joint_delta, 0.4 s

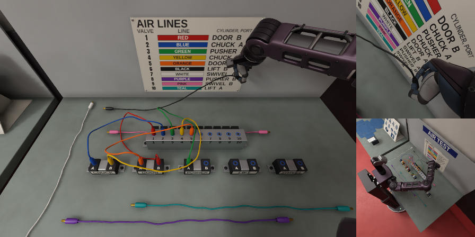R joints 106 44 -107 90 70 -65 42, 600 -212 180, -4 -21 -98, 99 11 -6, 4, tips 14 27 90, 15 49 92, 6 38 52, -8 36 47, -18 35 42. Torso joints 678. Base. Head 0 50. Camera 128 -2 535, 64 0 -77, 0 -100 0

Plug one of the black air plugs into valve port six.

R491584571598623543513496t502517491i504483489m500500500r500500500l501499501 B500500500 E501500
